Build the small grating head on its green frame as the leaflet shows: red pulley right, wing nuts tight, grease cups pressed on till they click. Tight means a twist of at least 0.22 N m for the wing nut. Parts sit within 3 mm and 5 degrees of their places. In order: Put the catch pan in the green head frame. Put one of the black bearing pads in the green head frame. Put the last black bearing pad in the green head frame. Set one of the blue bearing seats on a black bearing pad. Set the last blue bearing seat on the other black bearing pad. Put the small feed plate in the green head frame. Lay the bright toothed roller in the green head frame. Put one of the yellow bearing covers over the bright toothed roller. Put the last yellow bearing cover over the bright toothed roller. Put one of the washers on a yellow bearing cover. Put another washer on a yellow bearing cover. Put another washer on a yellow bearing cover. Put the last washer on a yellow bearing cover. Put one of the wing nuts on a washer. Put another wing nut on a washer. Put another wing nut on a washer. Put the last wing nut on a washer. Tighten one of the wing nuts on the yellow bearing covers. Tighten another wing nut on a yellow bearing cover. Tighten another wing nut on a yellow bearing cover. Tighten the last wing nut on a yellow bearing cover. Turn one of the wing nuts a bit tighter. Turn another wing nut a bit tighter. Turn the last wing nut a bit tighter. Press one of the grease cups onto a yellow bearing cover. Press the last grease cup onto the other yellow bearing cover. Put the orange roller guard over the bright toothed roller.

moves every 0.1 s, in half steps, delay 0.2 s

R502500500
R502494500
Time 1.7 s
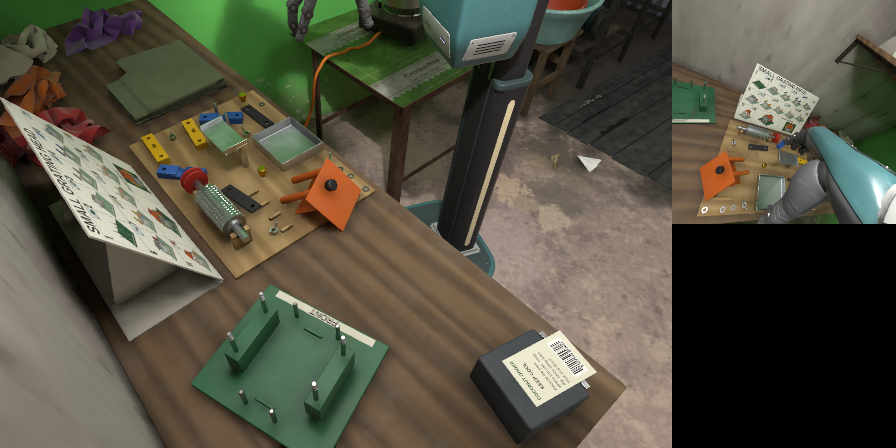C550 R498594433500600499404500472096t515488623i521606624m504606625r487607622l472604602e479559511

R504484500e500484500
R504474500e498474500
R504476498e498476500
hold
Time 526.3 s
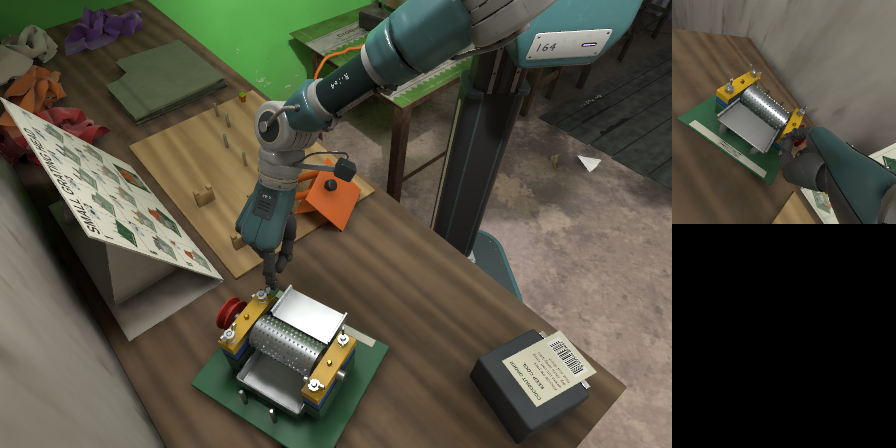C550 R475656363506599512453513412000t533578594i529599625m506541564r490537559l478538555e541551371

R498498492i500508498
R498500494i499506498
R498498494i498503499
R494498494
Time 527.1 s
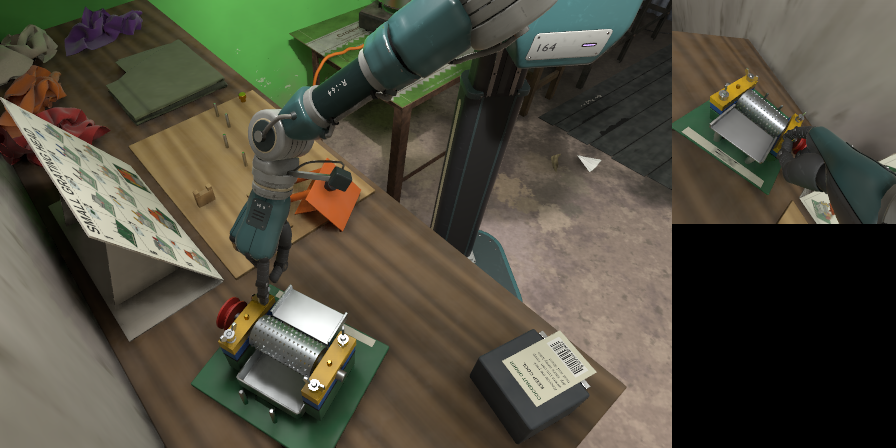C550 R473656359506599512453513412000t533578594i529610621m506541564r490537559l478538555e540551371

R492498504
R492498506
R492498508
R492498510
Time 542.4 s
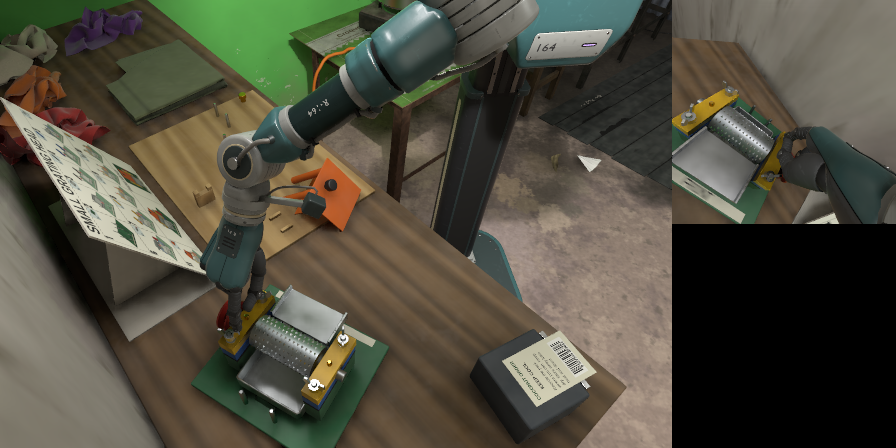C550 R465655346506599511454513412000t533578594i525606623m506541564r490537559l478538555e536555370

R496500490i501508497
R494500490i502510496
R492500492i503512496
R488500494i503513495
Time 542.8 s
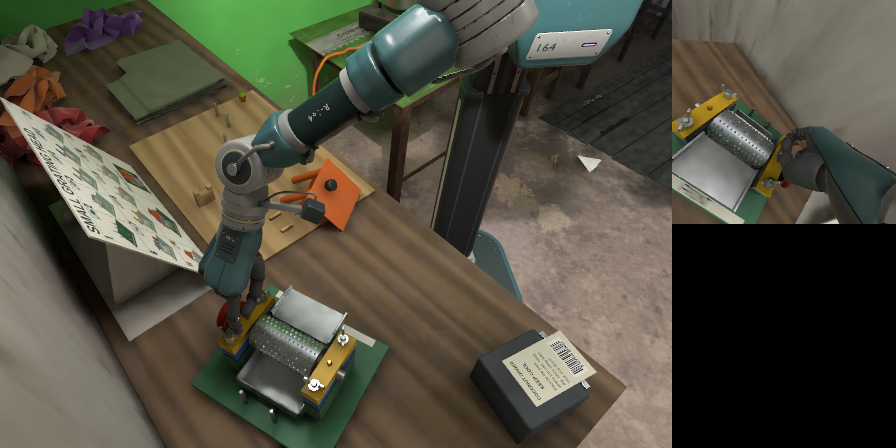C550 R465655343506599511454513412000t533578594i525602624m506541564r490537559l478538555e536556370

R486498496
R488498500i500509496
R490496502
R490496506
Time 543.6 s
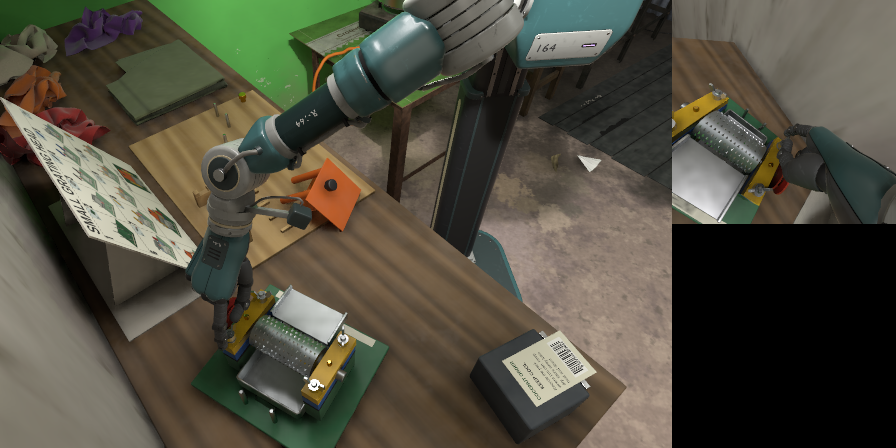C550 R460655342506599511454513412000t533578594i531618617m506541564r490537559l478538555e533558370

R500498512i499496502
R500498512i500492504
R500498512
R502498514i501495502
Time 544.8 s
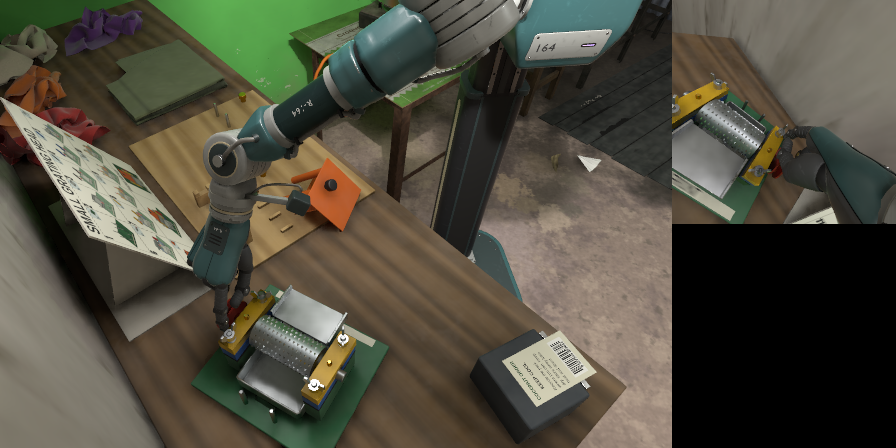C550 R460655348506599511453513413000t533578594i527612621m506541564r490537559l478538555e532556371

R514498500
R514498498i502499500
R514498494i503499501
R516498494
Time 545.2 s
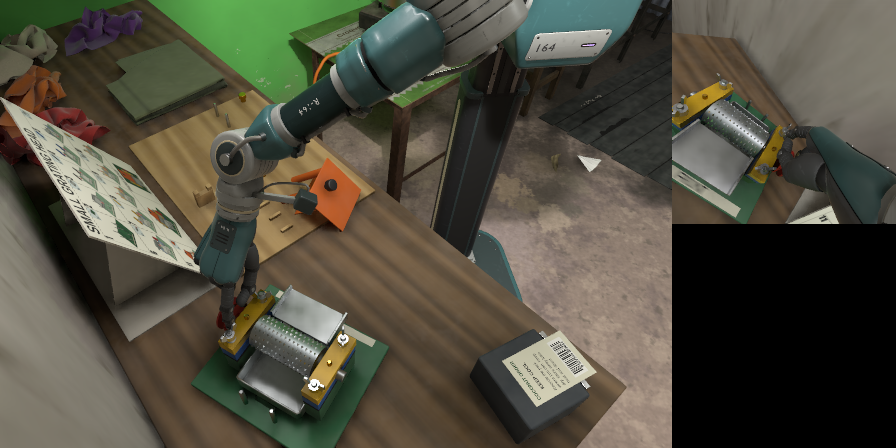C550 R462655348506599511453513413000t533578594i527610621m506541564r490537559l478538555e534556371

R514498492
R512500488i505499500
R508500486i505500499
R506498486
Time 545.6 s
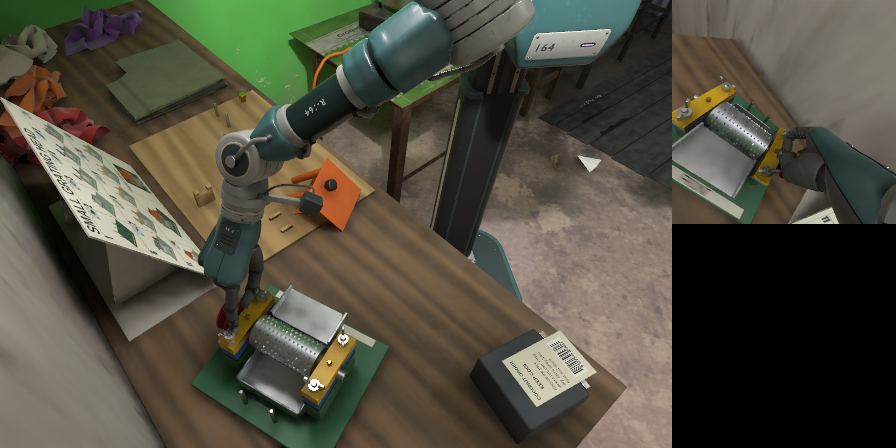C550 R464655347506599511452513413000t533578594i527608622m506541564r490537559l478538555e536556370

R504498488i503503499
R500498490i502504498
R496498492i502505498
R494498492i501507498
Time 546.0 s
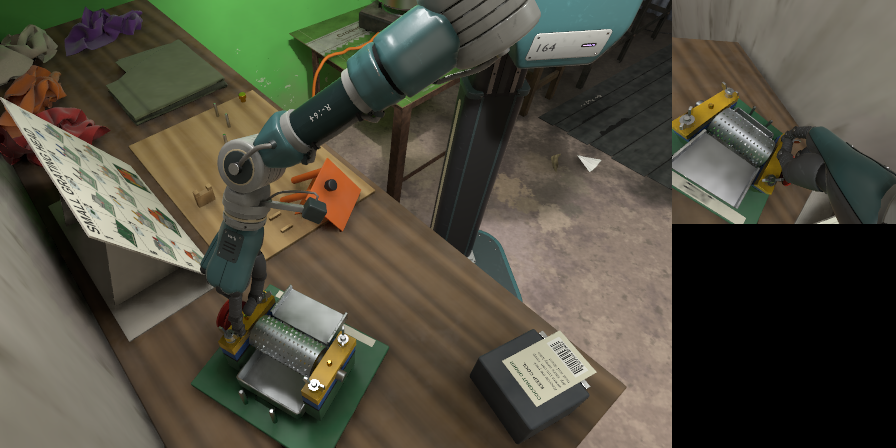C550 R465655344506599512453513413000t533578594i530605623m506541564r490537559l478538555e536556370

R492498492i501508497
R492498494
R490498498i500506498
R488498502i499506498
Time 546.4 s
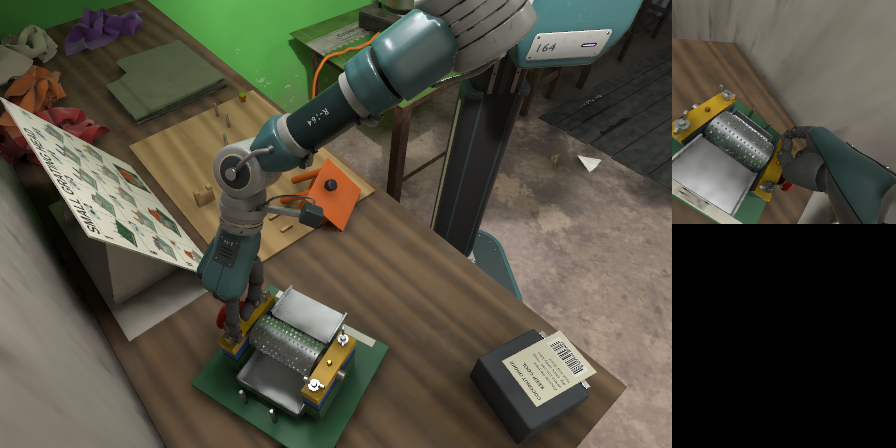C550 R464656342506599512454513412000t533578594i531608622m506541564r490537559l478538555e536557370

R488498502
R488498502i498503499
R490498504i497503499
R490498508i496502499
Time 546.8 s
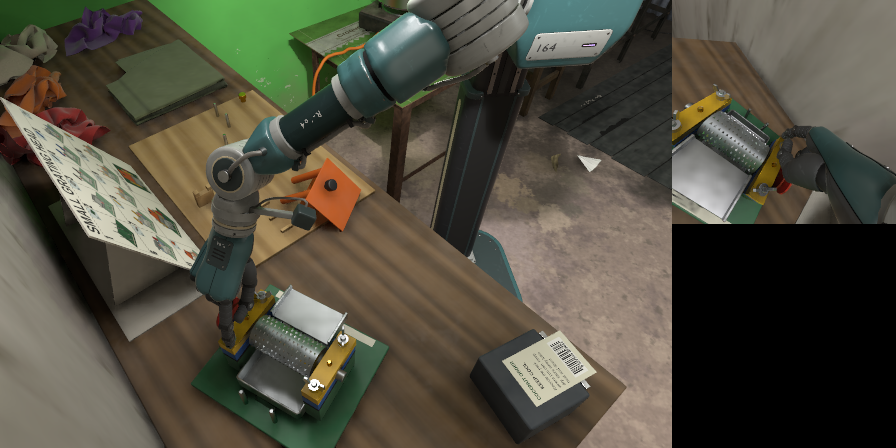C550 R462656342506599512454513412000t533578594i532612621m506541564r490537559l478538555e534558370

R492498512
R492498512i496501500
R492498514i496499501
R496498514i496498501
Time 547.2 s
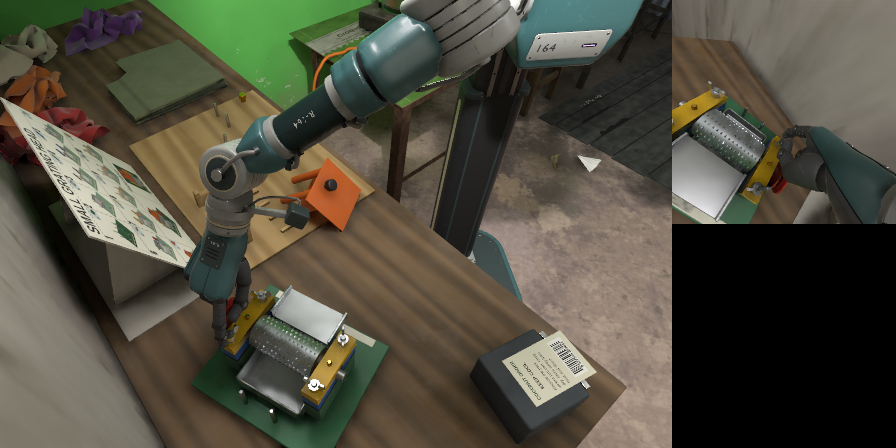C550 R460656342506599512454513412000t533578594i531613620m506541564r490537559l478538555e532558370

R500498516i496498501
R500498518i496497501
R500498518i497496502e490496504
R504500518i498495502
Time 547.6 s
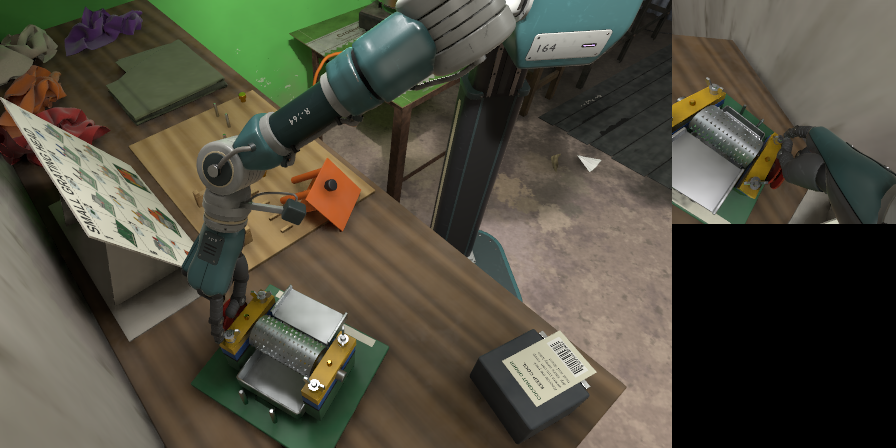C550 R459656344506599511454513412000t533578594i529614620m506541564r490537559l478538555e531558371

R508500516i499494502
R510500514i499492503
R512500514
R514500512i500492503
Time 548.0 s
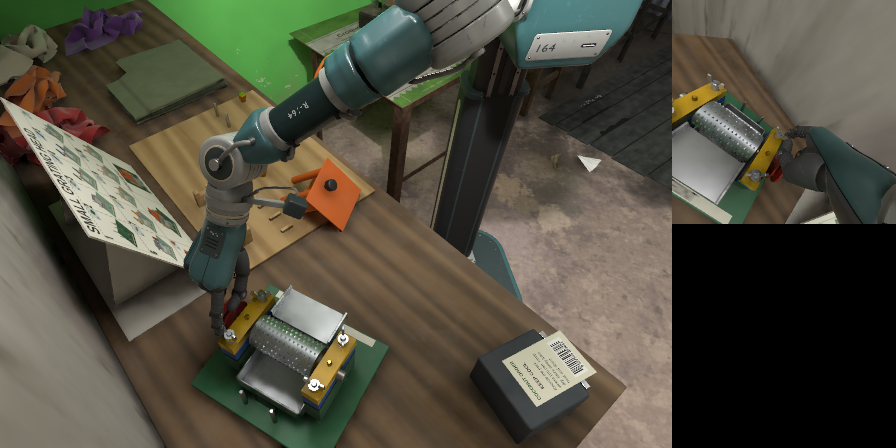C550 R459656346506599511454513412000t533578594i527614620m506541564r490537559l478538555e531556371

R516500508
R516498504i501493502
R516498502i502495502
R518500502
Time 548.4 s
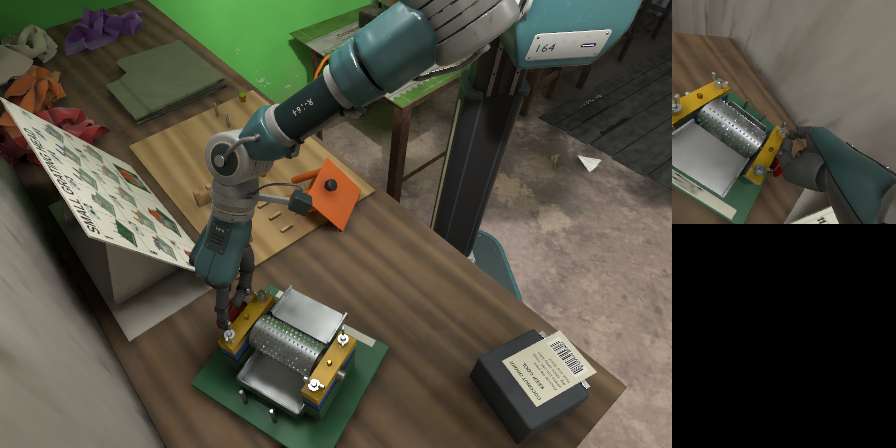C550 R461656348506599511453513413000t533578594i526610621m506541564r490537559l478538555e532556371

R516500498i503498501
R514500494i504498500
R512500492i504499500
R512500492
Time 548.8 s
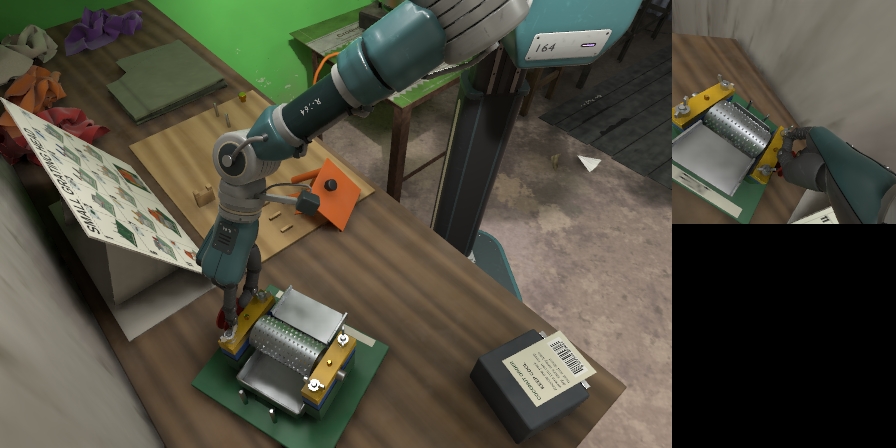C550 R463656348506599511453513413000t533578594i526606623m506541564r490537559l478538555e534555371

R512498490i504501499
R508498488i503502499
R502498488i502503499
R500498490i502504499
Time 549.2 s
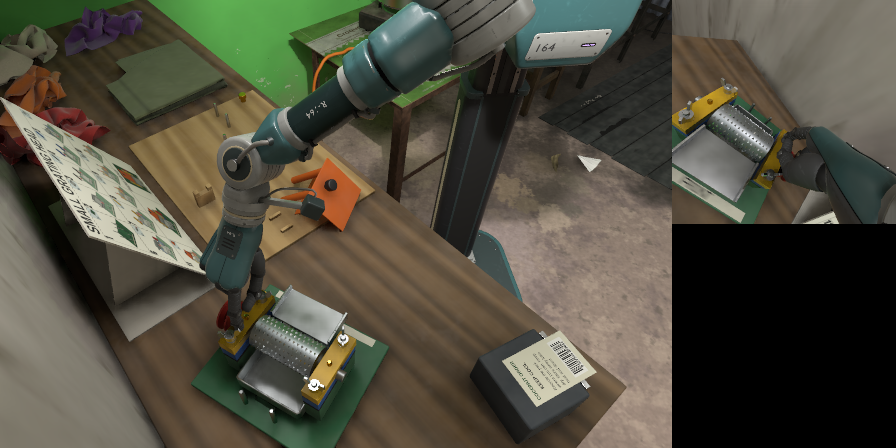C550 R465656346506599511453513413000t533578594i529603624m506541564r490537559l478538555e536555371

R500498492i501506498
R498498492i501507498
R494498492
R492498494i501508497
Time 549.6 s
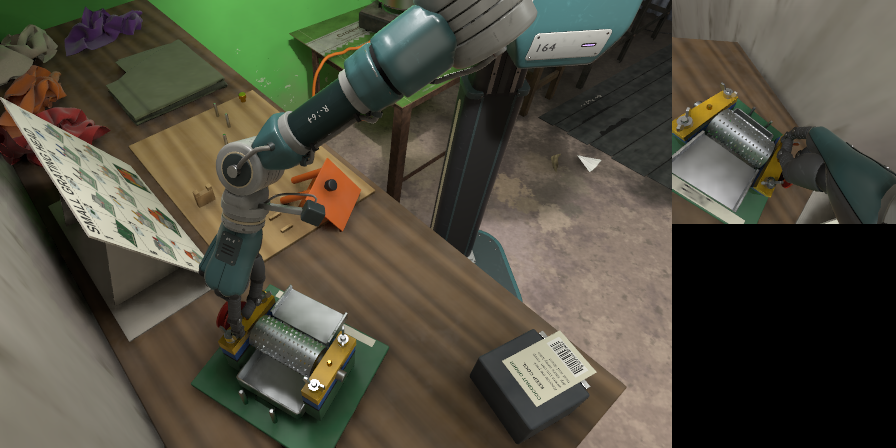C550 R465656343506599512453513413000t533578594i530603623m506541564r490537559l478538555e536556370

R490498494i500509497
R490498498i500509496
R488498502i499509497
R488498506
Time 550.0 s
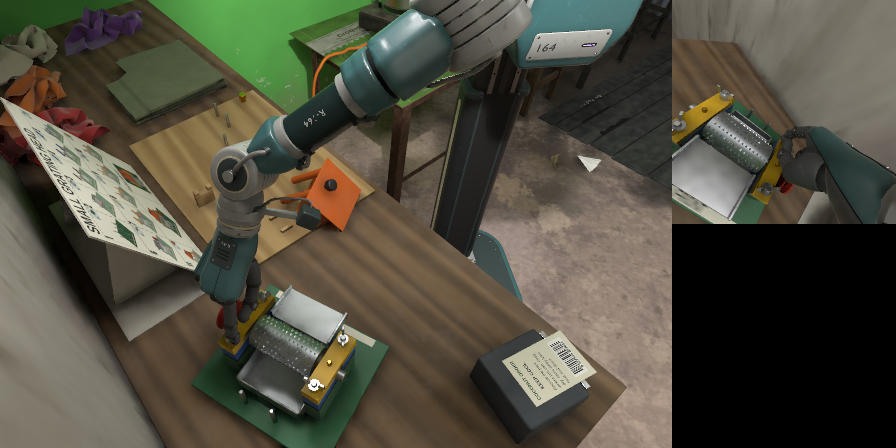C550 R463656341506599512454513412000t533578594i531607622m506541564r490537559l478538555e534557370

R488498506i497505498
R488498508i497504498
R490498510i497502499
R494498512i497500500
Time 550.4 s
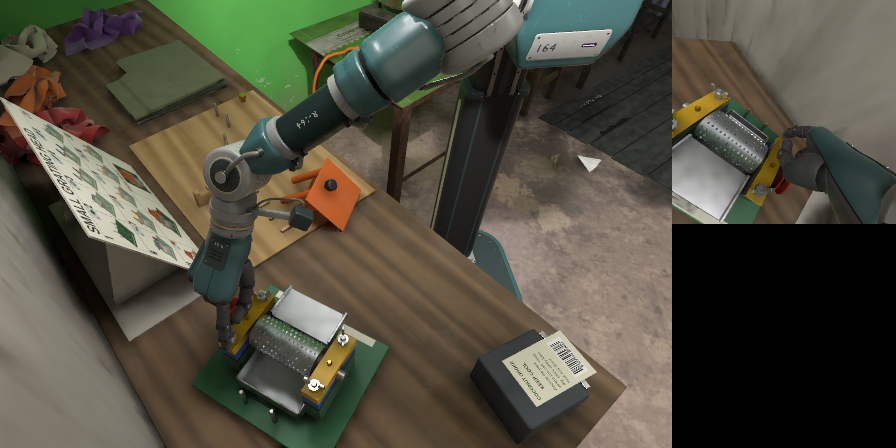C550 R461656342506599511454513412000t533578594i531615620m506541564r490537559l478538555e532558370

R496498512i497497502
R496500514i497495503
R500500516i499494503
R504498514i500493503
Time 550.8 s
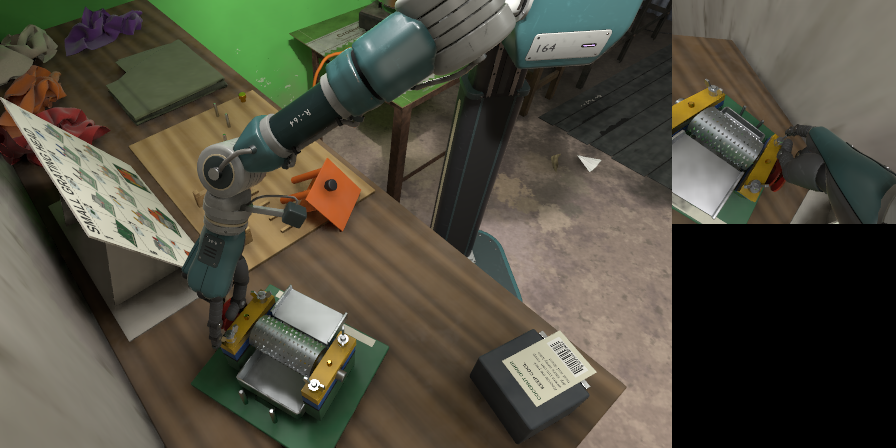C550 R459656343506599511454513412000t533578594i529619617m506541564r490537559l478538555e531558371

R506498512i501495502
R506498512i501496501
R506498512
R508498510i501499500
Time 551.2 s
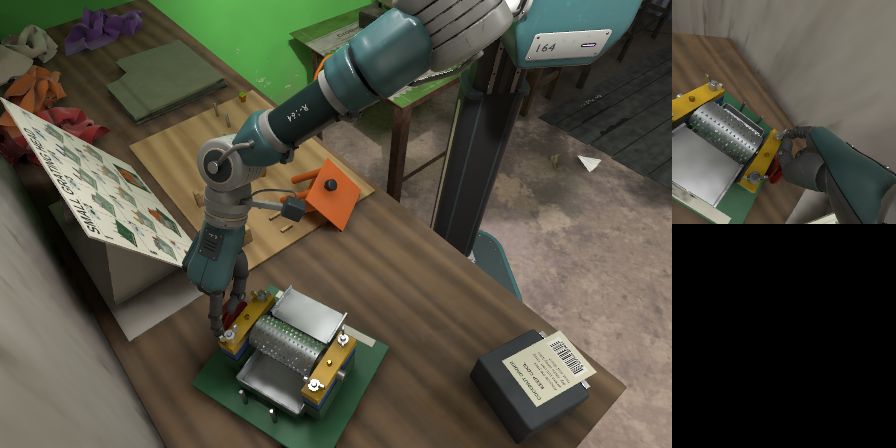C550 R459656346506599511453513413000t533578594i528612621m506541564r490537559l478538555e530557371

R512500508
R514498508
R514498508
R514498504
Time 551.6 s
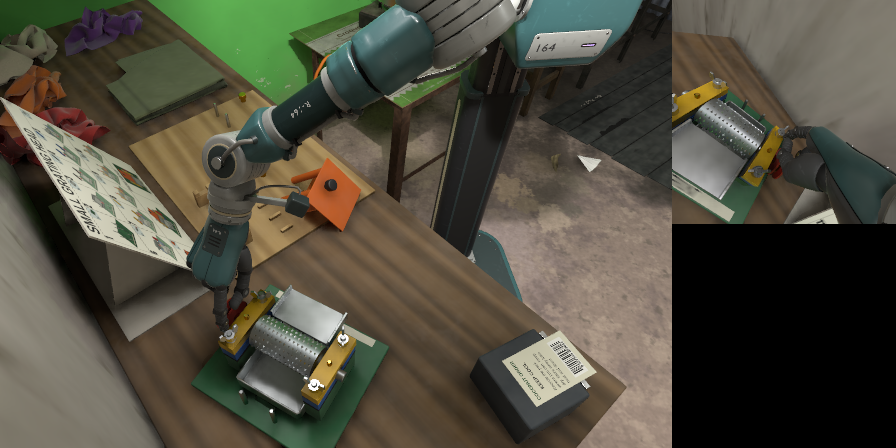C550 R460656348506599511453513413000t533578594i528610621m506541564r490537559l478538555e531557371

R514498500i502500500
R512500498
R512500498
R514500496
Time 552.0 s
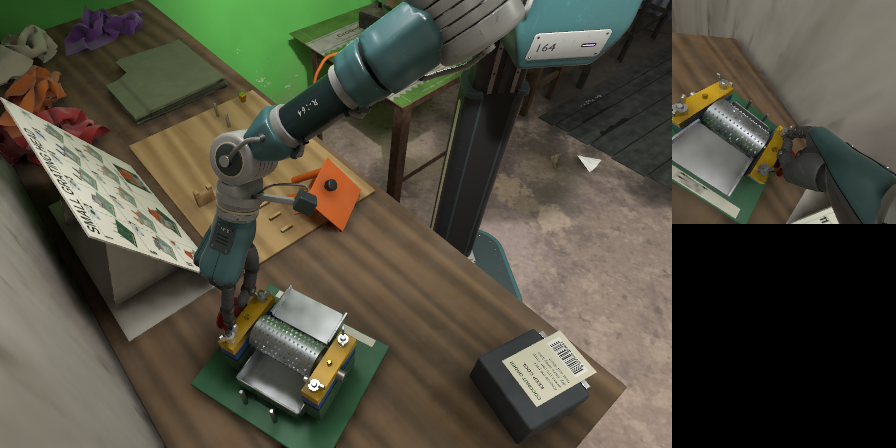C550 R462656348506599511453513413000t533578594i528609621m506541564r490537559l478538555e533556371

R514500492
R512500490i504500500
R512500488
R512500486
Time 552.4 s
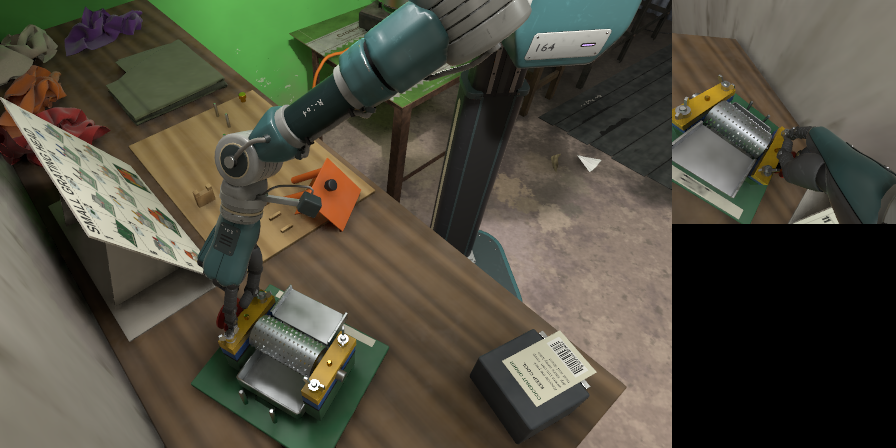C550 R464656348506599511452513413000t533578594i526609622m506541564r490537559l478538555e535556371

R506498486i506503499
R500498488i505505498
R496498492
R496498490i502505498
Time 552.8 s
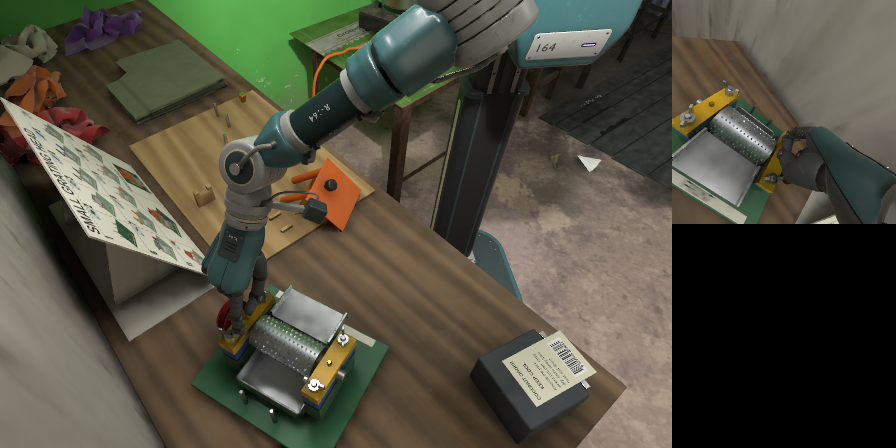C550 R465656345506599511453513413000t533578594i529606623m506541564r490537559l478538555e536556370

R496498490i501506498
R494498494i501506497
R490498498i500505498
R488498498i499505498
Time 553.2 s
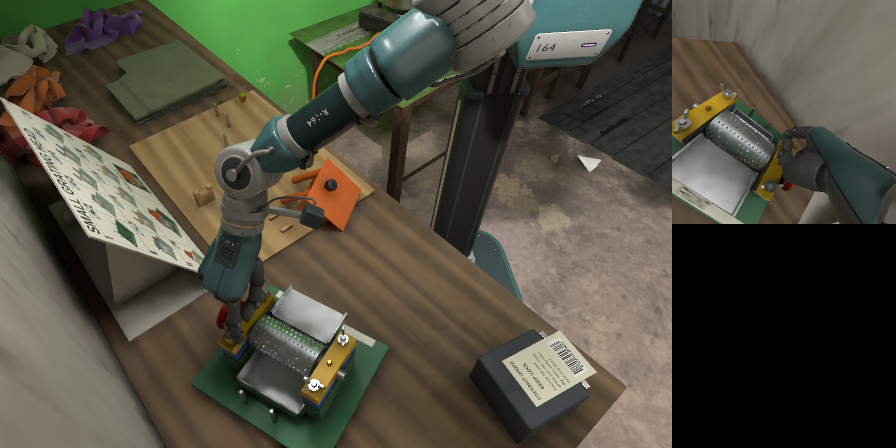C550 R465656342506599512454513412000t533578594i532608622m506541564r490537559l478538555e535557370

R488498498
R490498502
R490498506i498503499
R490498508i497503499
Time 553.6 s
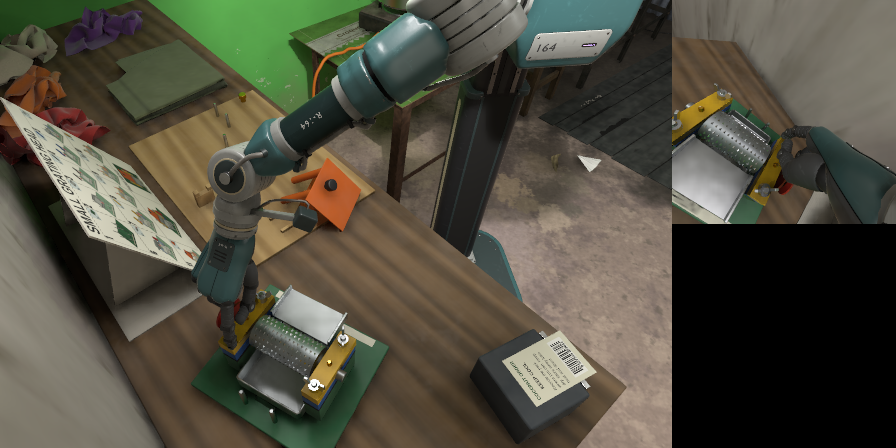C550 R462656341506599512454513412000t533578594i533611621m506541564r490537559l478538555e533558370

R490498508
R490498510i496500499
R492498512i495499500
R496498514i495499500
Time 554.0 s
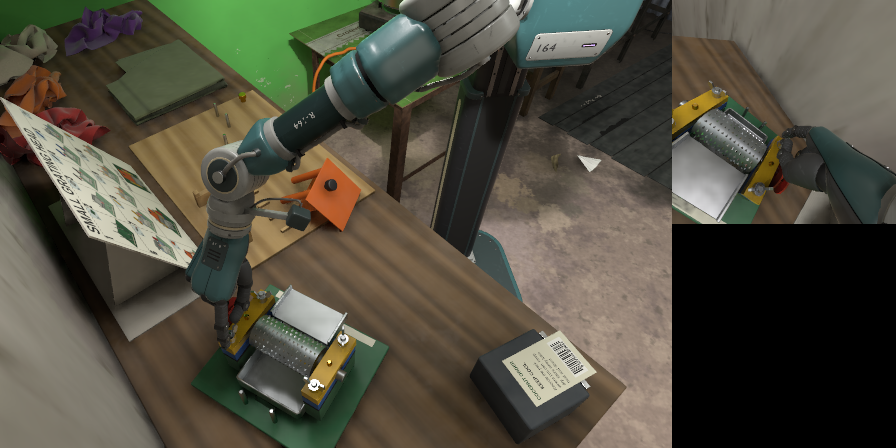C550 R460656342506599511454513412000t533578594i532613620m506541564r490537559l478538555e532558370

R498498516i495500500
R498498518e488496504
R500498518
R504498516i497495502
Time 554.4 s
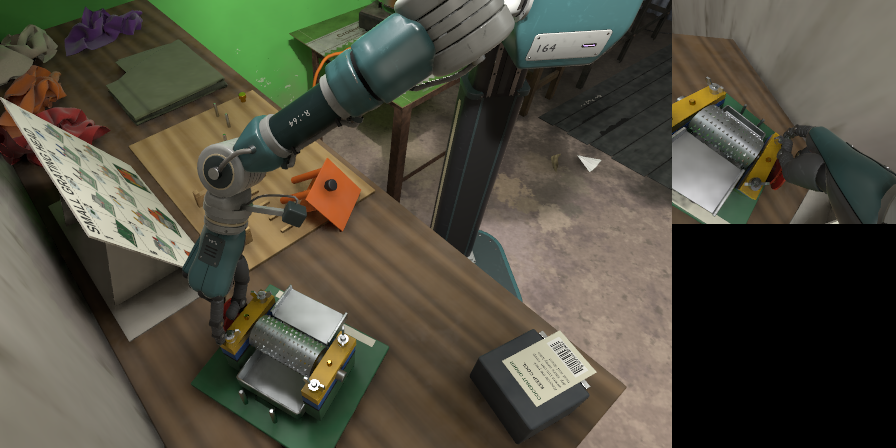C550 R459656344506599511454513412000t533578594i529614619m506541564r490537559l478538555e531558371

R508500516i498494503
R510500516i498493503
R510500514i499493503
R512500512i500494502
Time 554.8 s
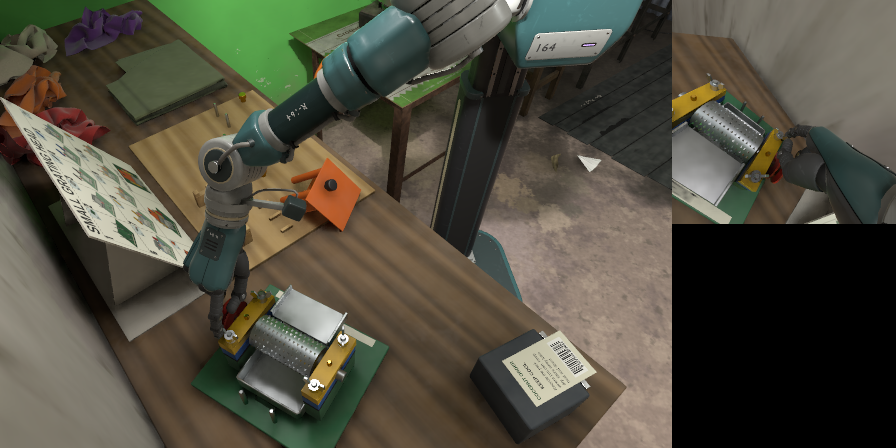C550 R459656346506599511454513412000t533578594i527615619m506541564r490537559l478538555e530557371

R514500510i500494503
R516500508i501494503
R518500506i501494503
R518500502i502493502
